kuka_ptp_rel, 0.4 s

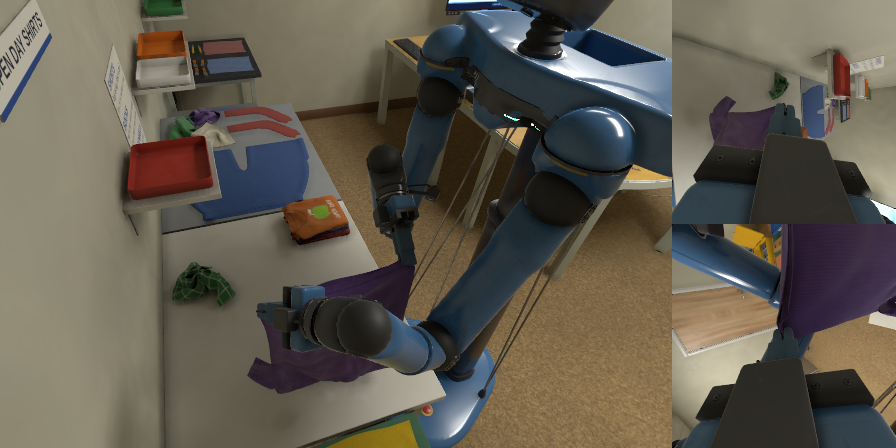R joints -38 19 142 40 -103 69, 333 160 443, 10 88 -46, 7 -47 -88, 3. L joints 17 36 111 56 -107 21, 620 195 444, 50 -68 -54, -22 -70 68, 3. Torso joints 707. Base. Camera 650 606 1023, -25 -69 -68, -95 32 3

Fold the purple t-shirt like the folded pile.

R: PTP_REL {A1 -2.86, A2 4.88, A3 -1.49, A4 -1.86, A5 -0.93, A6 2.84}
R: GRIP(0.0)
L: PTP_REL {A1 3.37, A2 2.45, A3 -1.38, A4 4.84, A5 0.46, A6 1.14}
L: GRIP(0.0)
